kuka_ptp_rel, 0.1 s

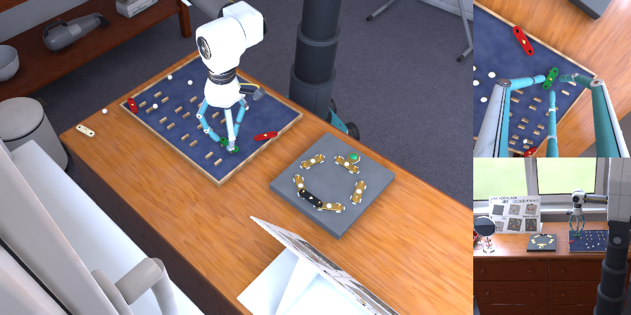R joints -15 41 4 109 40 -92 79, 341 -484 43, 0 0 -100, 35 -94 0, 34, tips 0 -24 199, 20 12 199, -20 12 199. Torso joints 547. Base. Camera 998 -736 837, -58 24 -78, 42 91 -3

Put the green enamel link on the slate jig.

PTP_REL {A1 0.07, A2 -0.14, A3 -0.22, A4 -0.42, A5 -0.19, A6 0.36, A7 -0.15}
GRIP(34.8)
